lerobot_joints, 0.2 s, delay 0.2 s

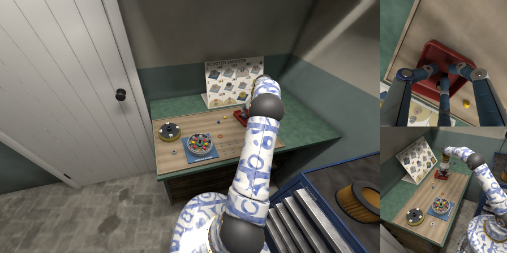R joints 26 50 -6 60 5 64 -135, 605 -305 44, 9 -6 -99, -22 97 -8, 22, tips 0 -20 147, 16 9 146, -14 11 146. Torso joints 480. Base. Head -8 47. Camera 19 140 645, 68 -10 -73, -14 -99 0
{"j1.pos": 26.1, "j2.pos": 50.0, "j3.pos": -5.9, "j4.pos": 60.0, "j5.pos": 4.7, "j6.pos": 63.9, "j7.pos": -134.5, "grip.pos": 15, "thumb_x.pos": 0.0, "thumb_y.pos": -19.8, "thumb_z.pos": 146.6, "index_x.pos": 16.2, "index_y.pos": 8.6, "index_z.pos": 146.1, "middle_x.pos": -14.4, "middle_y.pos": 11.2, "middle_z.pos": 146.2, "t1.pos": 480.4, "forward.pos": 0.0, "left.pos": 0.0, "turn_left.pos": 0.0, "pan.pos": -8.2, "tilt.pos": 46.6}

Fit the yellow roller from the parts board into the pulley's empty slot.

{"j1.pos": 25.8, "j2.pos": 49.2, "j3.pos": -6.0, "j4.pos": 57.6, "j5.pos": 4.3, "j6.pos": 67.7, "j7.pos": -134.0, "grip.pos": 17, "thumb_x.pos": 0.0, "thumb_y.pos": -19.2, "thumb_z.pos": 146.7, "index_x.pos": 17.6, "index_y.pos": 10.4, "index_z.pos": 146.7, "middle_x.pos": -17.0, "middle_y.pos": 9.8, "middle_z.pos": 146.5, "t1.pos": 480.3, "forward.pos": 0.0, "left.pos": -0.1, "turn_left.pos": 0.0, "pan.pos": -8.3, "tilt.pos": 46.7}
